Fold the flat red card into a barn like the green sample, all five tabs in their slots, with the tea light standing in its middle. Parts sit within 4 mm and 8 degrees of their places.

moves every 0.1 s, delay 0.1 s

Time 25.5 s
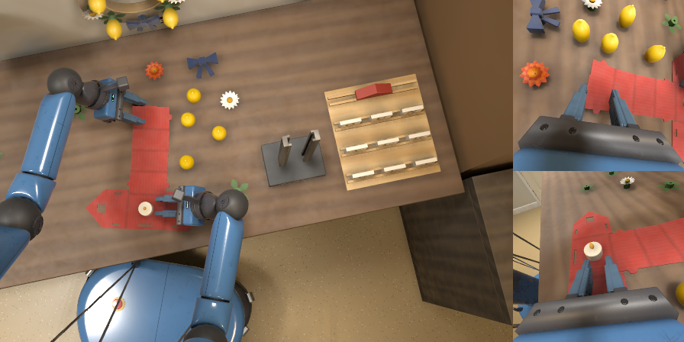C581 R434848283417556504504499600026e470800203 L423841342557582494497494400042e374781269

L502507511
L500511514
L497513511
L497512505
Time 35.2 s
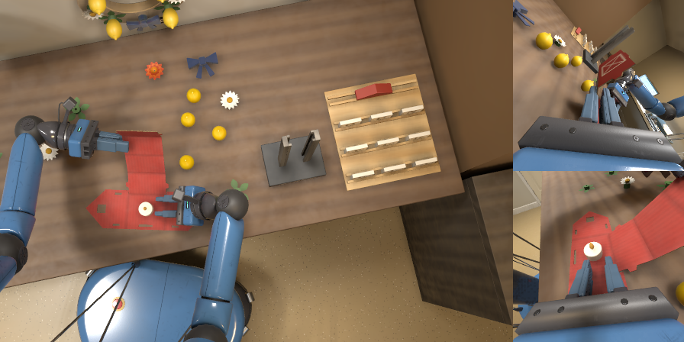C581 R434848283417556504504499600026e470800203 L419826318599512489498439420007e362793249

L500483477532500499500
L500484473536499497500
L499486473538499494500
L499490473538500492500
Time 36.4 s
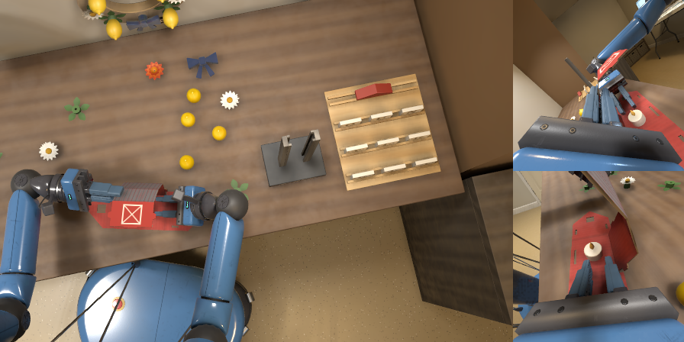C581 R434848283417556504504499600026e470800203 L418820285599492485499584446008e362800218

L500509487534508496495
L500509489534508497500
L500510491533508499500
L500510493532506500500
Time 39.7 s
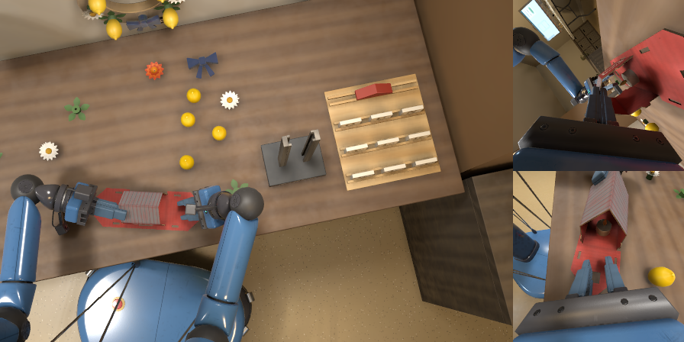C581 R452844280434575501468471590026e470800202 L418831277595520477503568573001e362800213

R514498498519478485500
R513498499519478485500
R512498499519477485500
R511499500518476486500
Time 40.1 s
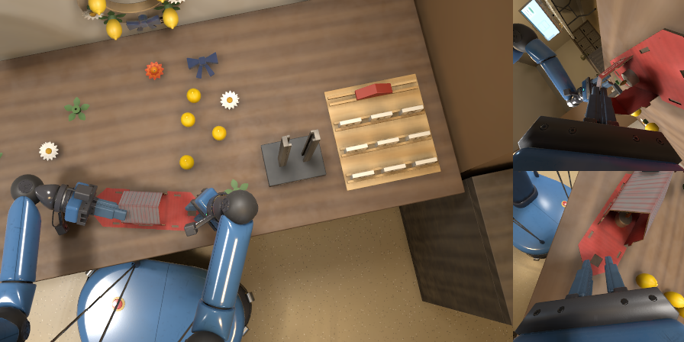C581 R459843279452588505433460563026e469800198 L418831277595520477503568573001e362800213

R510500500517476486500
R509502500514475486500
R507504501511475486500
R505508501504479490500
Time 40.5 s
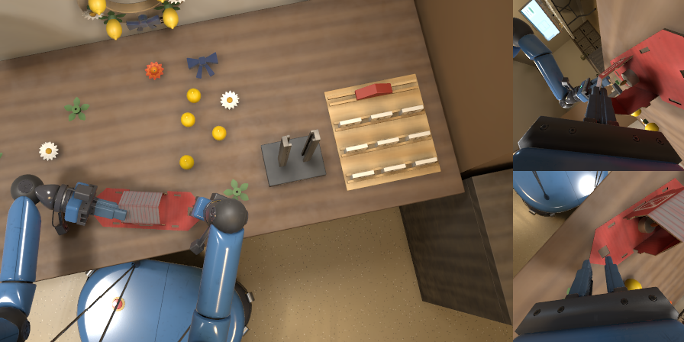C581 R463843279469594512408467523026e468800194 L418831277595520477503568573001e362800213

R502511500497484493500 L499501500500499499500
R501513501496491496500
R500513501 L499501500500500499500
R500509499 L499500500
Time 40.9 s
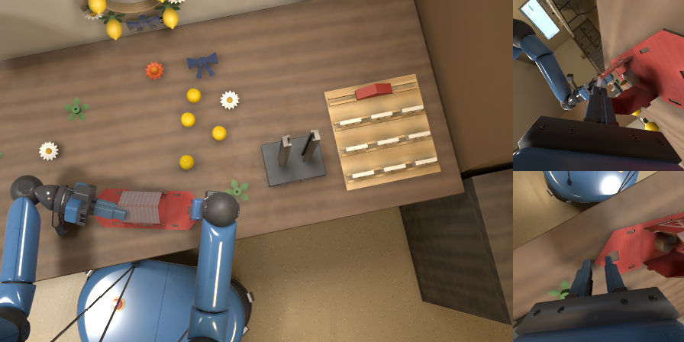C581 R464848280476597505403476504026e469800198 L418831277596519478504568573001e362800212

R500505499 L499500500501500499500
hold
hold
hold
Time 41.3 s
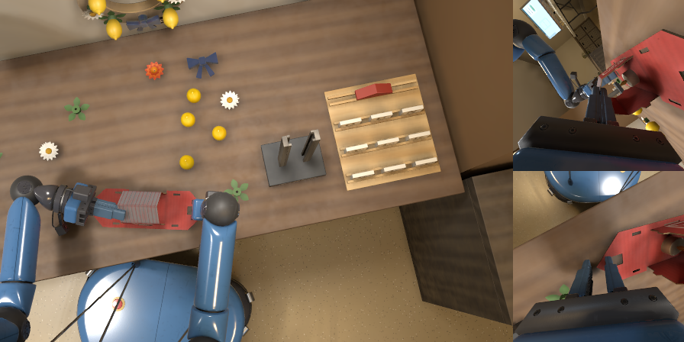C581 R464850279476597505403476505026e469800198 L417831277596517478505568573001e362800213

R497501501
R493500502501499501500
R492500503
R494500502
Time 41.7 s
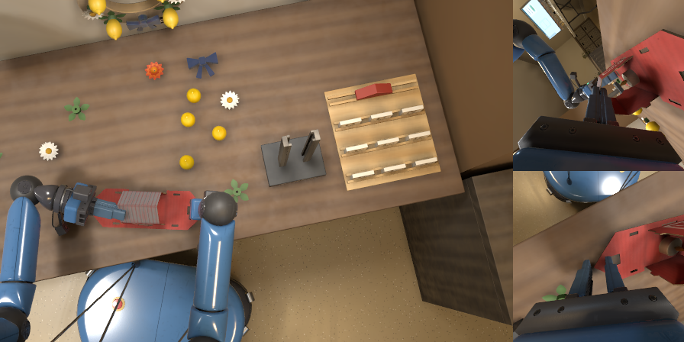C581 R462850280476597505403475503026e469800198 L417831277596517478505568573001e362800213

R496498501
R498496500501500501500
R498490500504501503500
R497485499506502506500 L501501500500500501500
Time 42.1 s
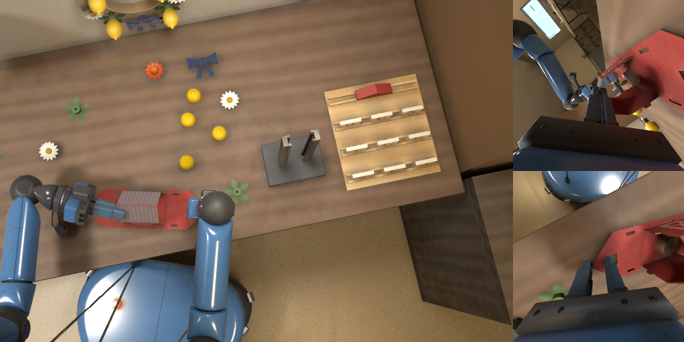C581 R461848280474596508404474503027e469800197 L417831277596518478504568573001e362800213

R495481500506502508500
R493478500505501510500 L502501500501500501500
R490477500503501513500 L502501500501500502500
R486478501502501514500
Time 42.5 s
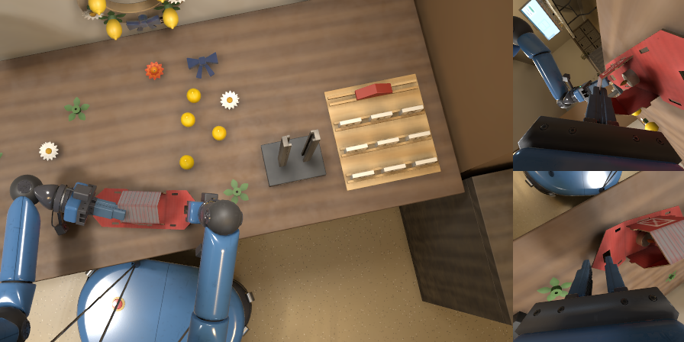C581 R458839280460590516409459503026e468800194 L417831277595520478503568574001e362800213

R483479501501500514500
R481480500499499514500
R480483500497498514500
R479487501496497513500
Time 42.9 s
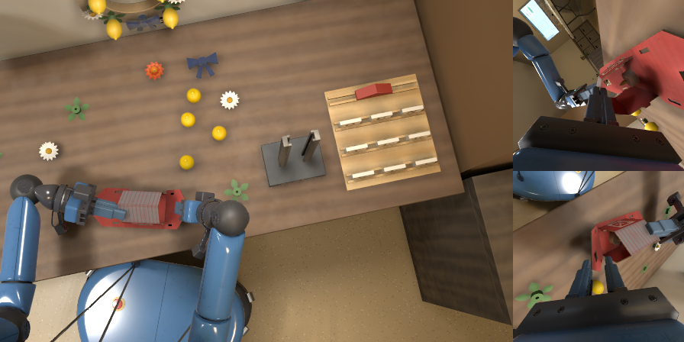C581 R450830280442580514419441503026e468800196 L418831277595520478503568574001e362800212

R480490501495496511500
R481493501495495509500
R483496500496496507500
R485497501497497505500
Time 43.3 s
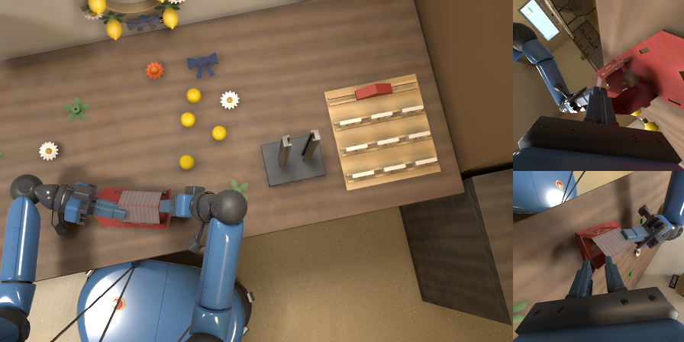C581 R442827281431572505428431503026e469800200 L418831277595520478503568574001e362800212

R487498500
R489499500499499501500
R491500500
R493501501
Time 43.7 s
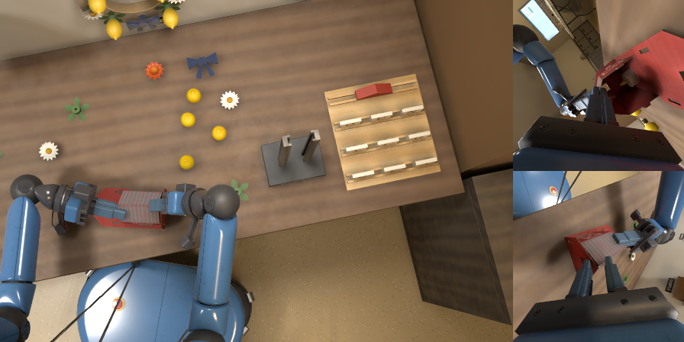C581 R436826281429571502429429502026e469800202 L418831277595520478503568574001e362800213

R497503500
R499504500
R500505500
R500505500
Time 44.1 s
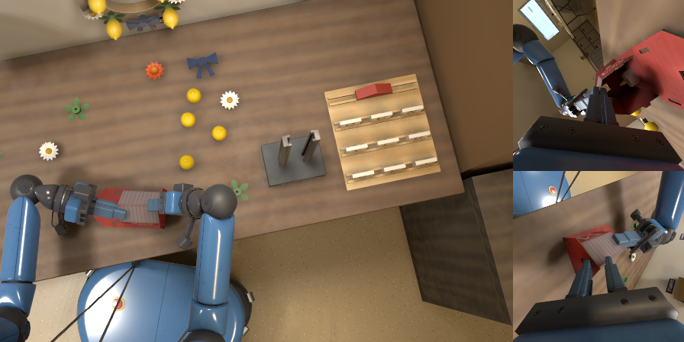C581 R436828281429571502429429503026e469800201 L418831277595520478503568573001e362800212

hold
hold
L501501499500500501515
hold
hold
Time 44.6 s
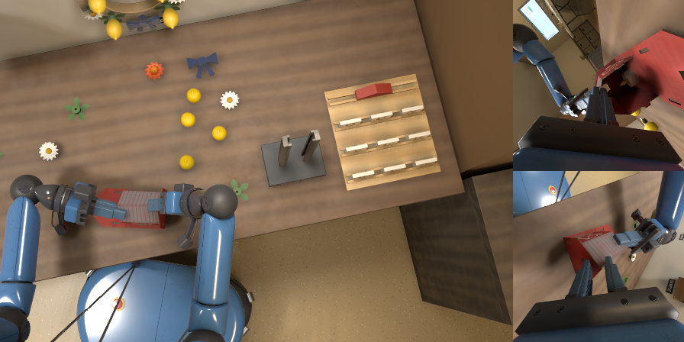C581 R436828281429570502430429502026e469800201 L418831277596520478502568573001e362800212

hold
hold
hold
hold
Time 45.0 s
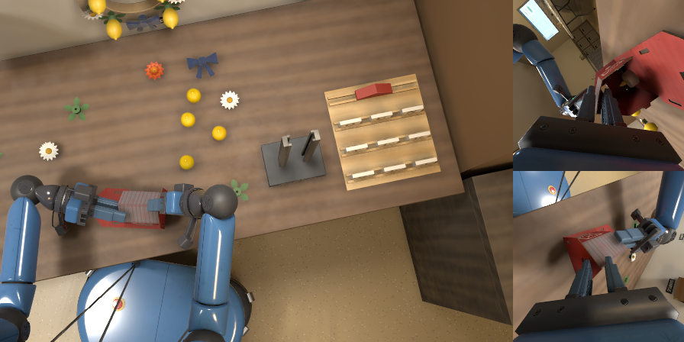C581 R436828281429570502430429502026e469800201 L418831277595521478502568573016e362800212

L498499501
L495498501
L487497503
L480497505500499502524
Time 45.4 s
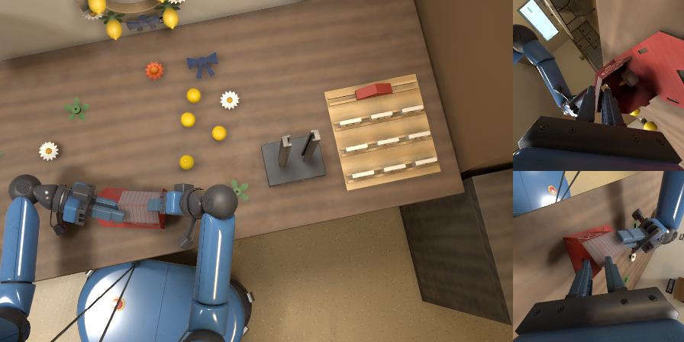C581 R436828281429570503430429502026e469800201 L415831277595521478502568573016e362800213

L476501509499494513500
L475506511497488525500
L477509509495482528500
L479509508495478527500
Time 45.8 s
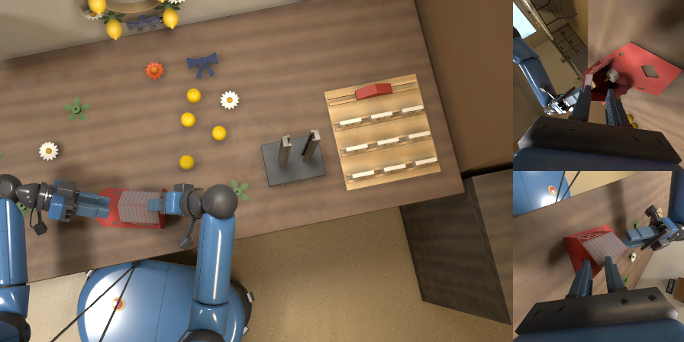C581 R436828281429570502430429502026e469800201 L404833282587548492469566568041e363800207

L480509506494476525500
L481510504493475524500
L482511502493475523500
L482512501492475523500
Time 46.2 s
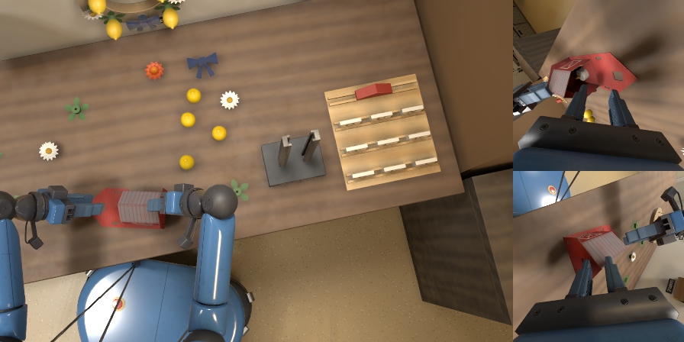C581 R436828281429570503430429502026e469800201 L396837283562577515425552542040e363798195

L483514500488476523500
L485516499486479522500
R501502500500500500500 L489517500484486517500
R502502500500500501500 L494517499484493511500
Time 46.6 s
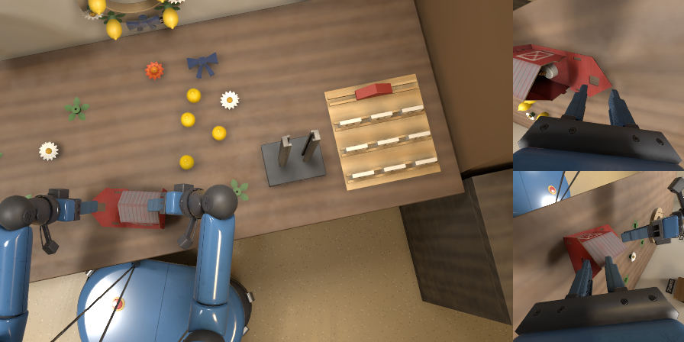C581 R436828281429570503430428502027e469800201 L390844283530595511405529508040e360799199

R502502499500500502500 L498515500489498506500
R502502499 L500513500
R502501499 L500509499
R502501499499500500500 L500505499
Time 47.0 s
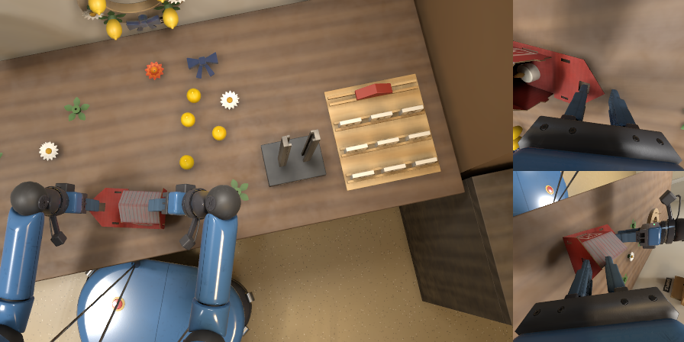C581 R437828281427568503432427502027e469800201 L389850283524597502403524503040e360800204

R501502500 L500502500
R501502500500500500500
hold
hold
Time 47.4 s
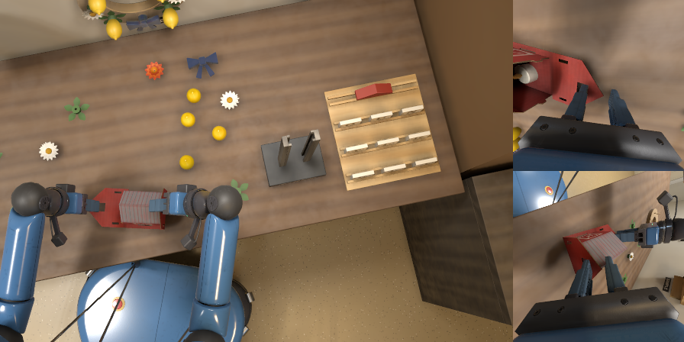C581 R437828281426567503433426502027e469800201 L389850283524597502403524503040e360800204

L504501500501500499500
L508500499502500499500
L509500499
L508499500501500498500
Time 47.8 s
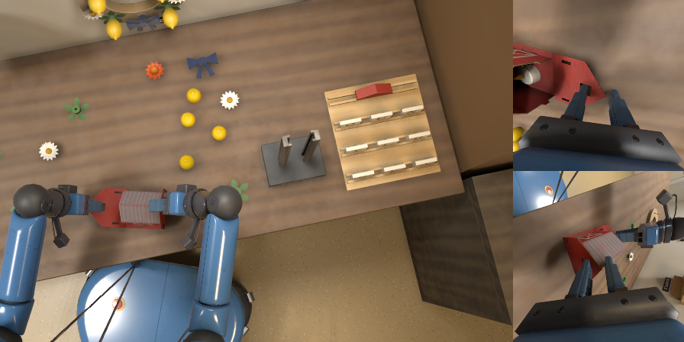C581 R437828281426567503433426502027e469800201 L391850283524597504403524504041e360800203

L506493501503499496500
L504485501505498494500
R500501500 L505479500506498492500
R499501500500500498500 L507477500505499489500
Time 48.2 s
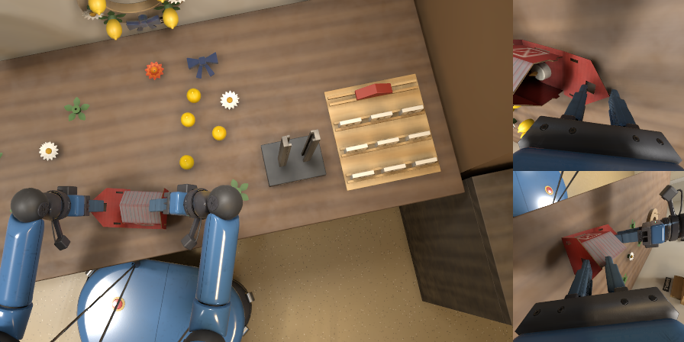C581 R437828281426568503433426502027e469800201 L393844283532594511405532503041e359799199

R498501500500500497500 L510476500503499487500
L513476500501499486500
R498502500500500498500 L517478499500500486500
R498502500 L519480499498501486500
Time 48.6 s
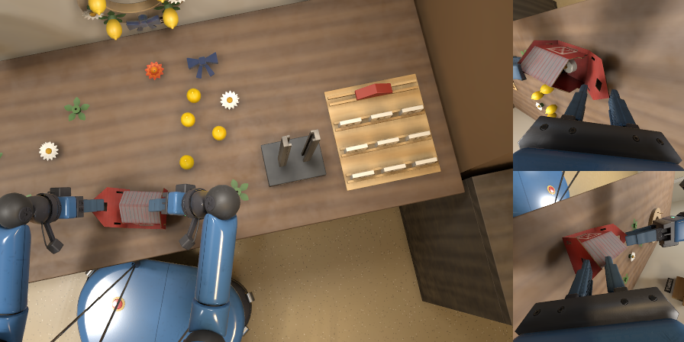C581 R437828281428570503430428502026e469800201 L399833283550586513413550503041e360799197

L521484499496502487500
R499502499499500499500 L521489500495504488500
L520493500494504489500
L519496500494504491500
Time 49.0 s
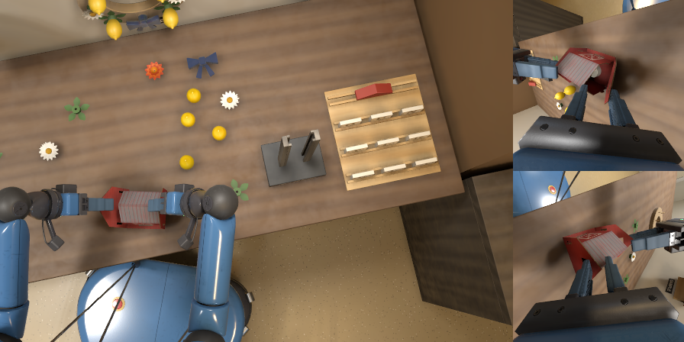C581 R436828281429570503430429502026e469800201 L408828282565576505424565502040e361799202

L517498499496504493500
L515499499497503495500
L512500500498502497500
L510500500
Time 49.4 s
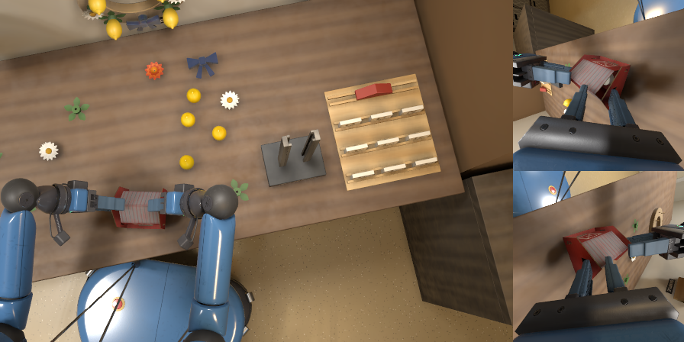C581 R436828281429570503430429502026e469800201 L415828282571571497429571502040e361800206

L508500500
L506500500
hold
hold
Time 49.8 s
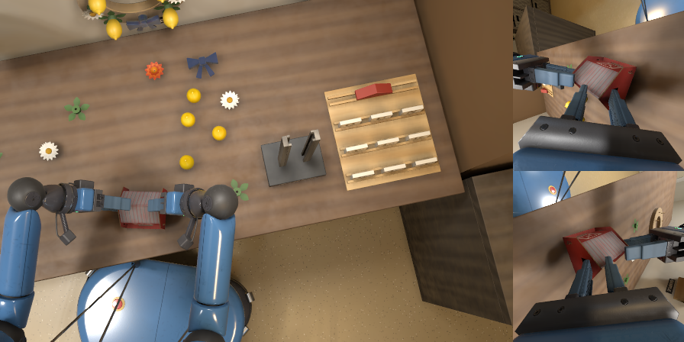C581 R436828281429570503430429502026e469800201 L417828282571571497429571502041e361800206

hold
R501499500500500499534 L499496500500500500519
R505494500 L496492500
R513485500501501500500 L487485500501499500500
R522477500502502500500 L479478501502498500500
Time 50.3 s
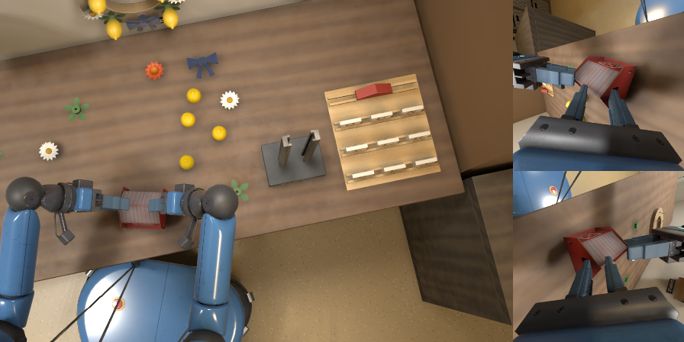C581 R438826281429571503429429502026e469800202 L416825282570571498429570502040e361800206

R527473501505505500500 L473473502505495500500
R529472502508509500500 L471471504508492500500
R523477502510510500500 L477477504510490500500
R515485503510510499500 L485485504510490499500
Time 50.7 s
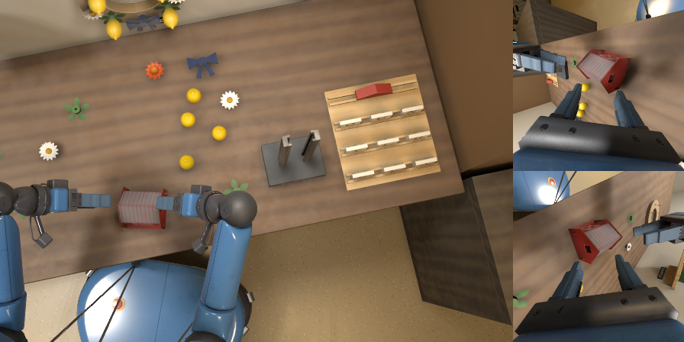C581 R450815282430570517430429503060e469800199 L404813284570570511429570502060e362799201

R507492502506506499500 L493492502506494500500
R502498501502502500500 L498498501502498500500
hold
L500501501500500500500
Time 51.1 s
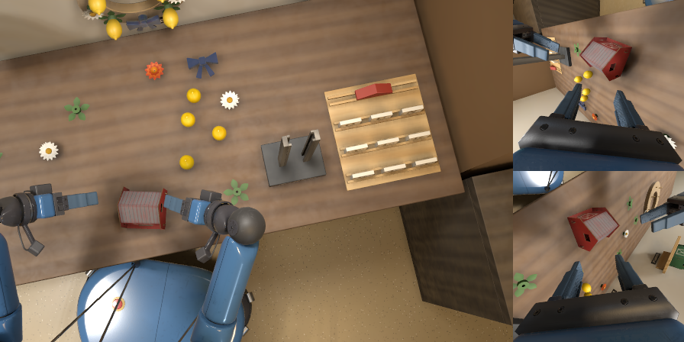C581 R452812282432568527429429503060e468800196 L401811284569569521429571502060e363799197

hold
hold
L500499498
hold
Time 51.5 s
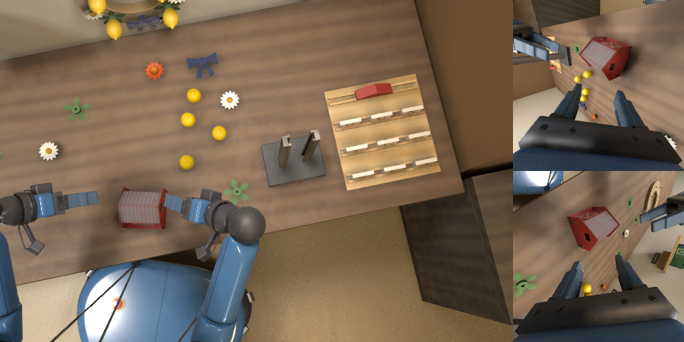C581 R452812282432568527429429503060e468800196 L401811284569569522429571503060e363799197

hold
hold
hold
hold
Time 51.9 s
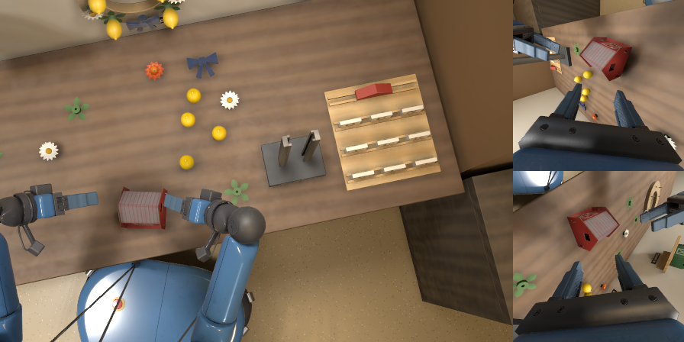C581 R452812282432568527429429503060e468800196 L401811284569569521429571502060e363799197

hold
hold
hold
hold
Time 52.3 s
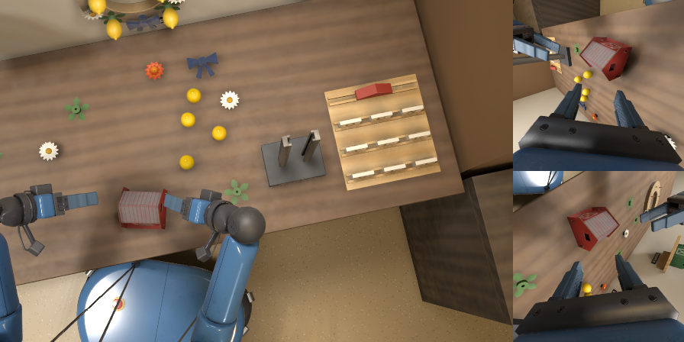C581 R452812282432568527429429503060e468800196 L401811284569569521429571502060e363799197

done
